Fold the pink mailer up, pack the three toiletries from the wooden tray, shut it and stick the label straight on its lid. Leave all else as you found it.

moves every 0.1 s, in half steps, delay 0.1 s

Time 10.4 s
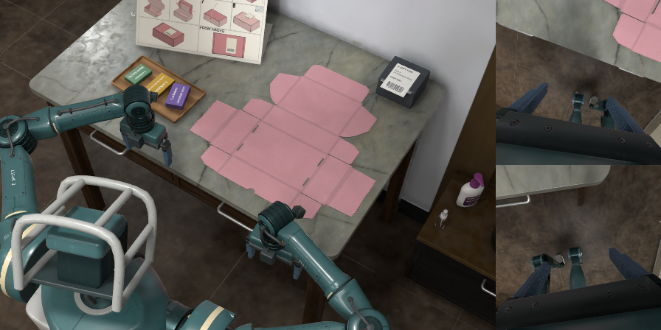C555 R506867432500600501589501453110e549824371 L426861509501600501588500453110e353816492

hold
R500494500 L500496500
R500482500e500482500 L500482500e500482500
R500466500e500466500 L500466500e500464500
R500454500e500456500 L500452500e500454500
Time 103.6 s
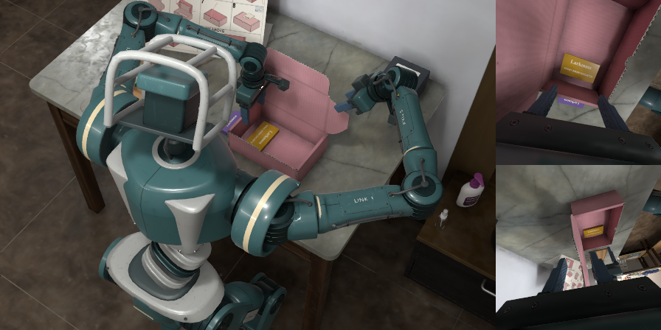C555 R552836534448577538441500419044e582802438 L495868550500600500449500414075e423795566

L442512537500510500522
L437524540500510500500
L451536531500510500510
L470554520
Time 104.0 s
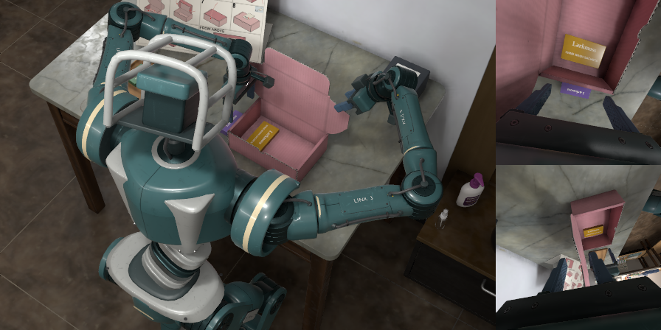C555 R552836534448577538441500419044e582802438 L484872557500600500443500418098e413797568

L485568511500502500500e496528502
L494572505e507530501
L499570503e511532499
L500560500e511528499
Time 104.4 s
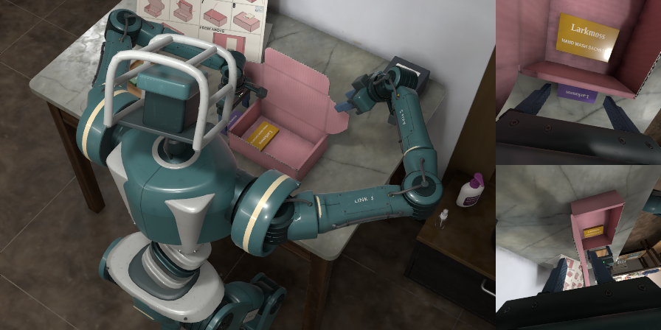C555 R552836534448577538441500419044e582802438 L481886560500600500442500419098e411803568

L500546500
L500526500
L500508500
hold
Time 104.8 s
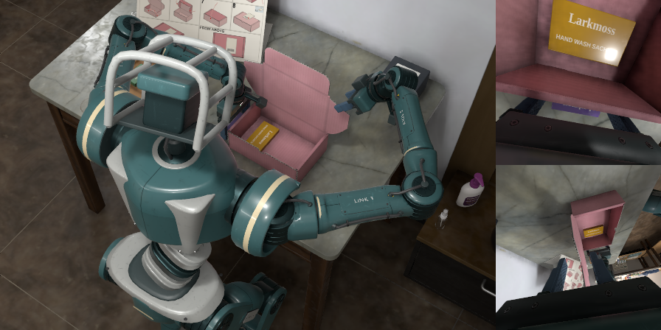C555 R552836534448577538441500419044e582802438 L481894559500600500442500419098e413808568

L500498500500500500487
hold
hold
hold
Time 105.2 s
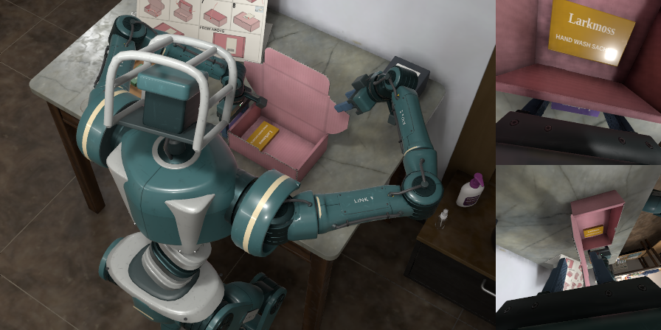C555 R552836534448577538441500419044e582802438 L481894559500600500442500419085e413808568

L500500500500500500489
hold
hold
hold
L498472501
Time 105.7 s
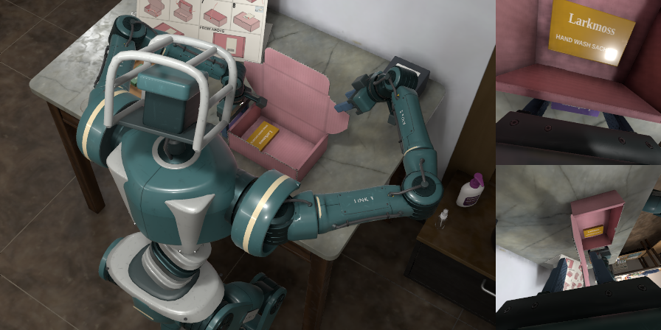C555 R552836534448577538441500419044e582802438 L481894559500600500442500419084e413808568

L497444503
L497422503
L501412497e488452499
L511414491
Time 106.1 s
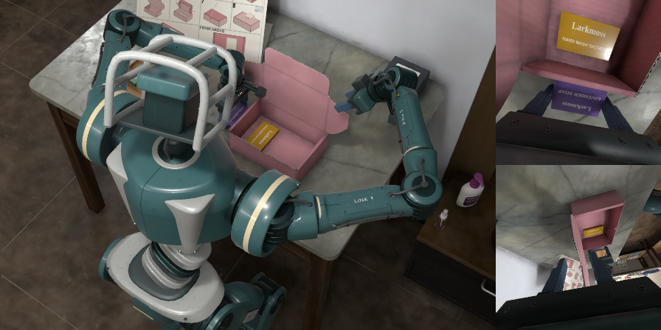C555 R552836534448577538441500419044e582802438 L481881560500600500442500419084e410803568

L526424484
L548448469
L566474457500502500500
L578490449
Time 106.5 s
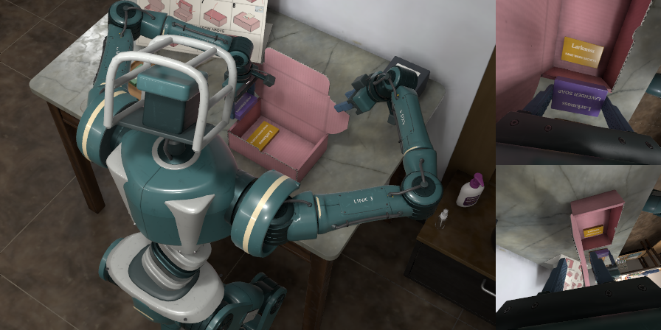C555 R552836534448577538441500419044e582802438 L488868555500600500442500419084e414795567

L585498446e589498483
L586500443e595500477
L583504445e584502473
L562520458
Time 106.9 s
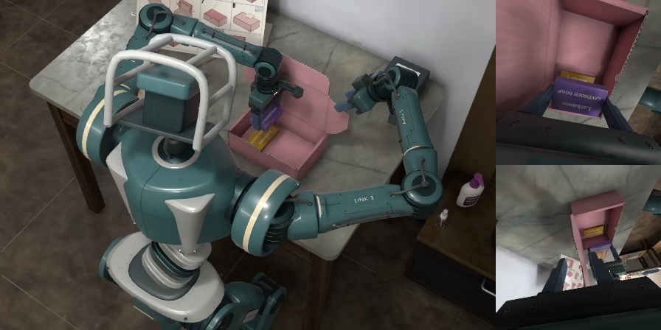C555 R552835534448577538441500419044e582801438 L506867543499600500441500419084e433795564

R500500500 L539534475
L523530487
L510518493
L505506498
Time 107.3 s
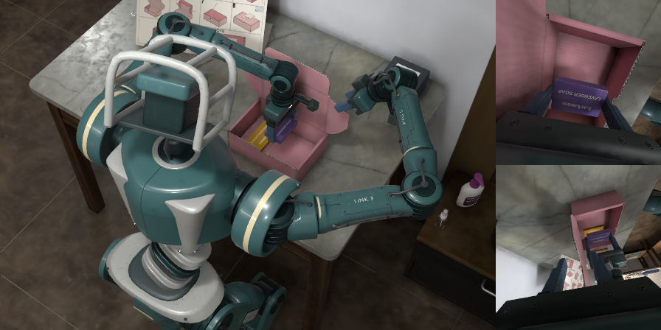C555 R552836534448577538441500419044e582802438 L514873538500600500441500419084e444799560

L502502499
hold
hold
L500532500
L500564500
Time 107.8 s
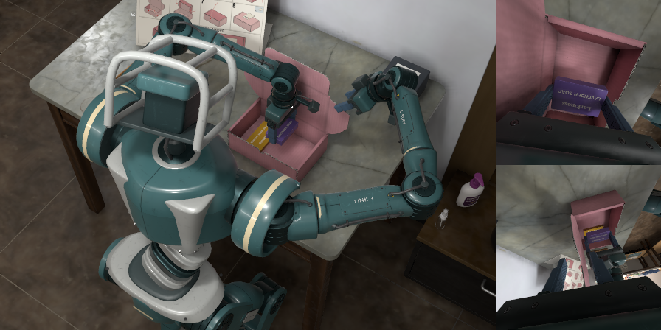C555 R552836534448577538441500419044e582802438 L515874538500600500441500419084e445799559

L500576500
L502568499e508534494
L502554499e512526492
L500538500500502500511
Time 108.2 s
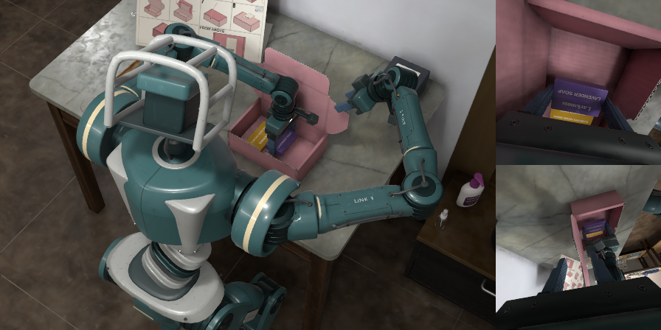C555 R552836534448577538441500419044e582802438 L515888537500600500441500419084e447808558

L498520501
L500506500
hold
hold
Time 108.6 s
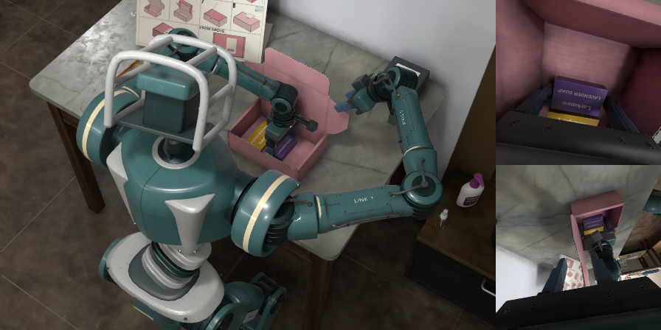C555 R552836534448577538441500419044e582802438 L515893537500600500440500420095e448810558

hold
L500466500
L500432500
L498410501
L492408502e480442509
